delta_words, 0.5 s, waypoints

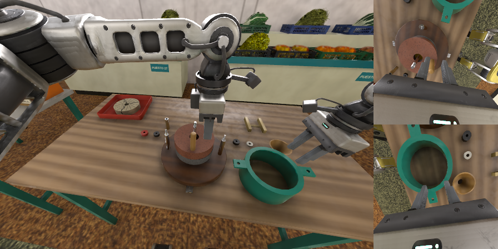R 331 309 224, -25 97 4, 14 0 99, 42. L 58 237 247, 4 100 -1, -13 0 -99, 29. Base. Head 3 41. Camera 439, 0 66 75, 100 0 0

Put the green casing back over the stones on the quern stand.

R right 43 down 24 near 30 tipnear 1 tipright 6 L right 112 down 95 near 26 tipnear 1 tipright 6 open 13 B500500500
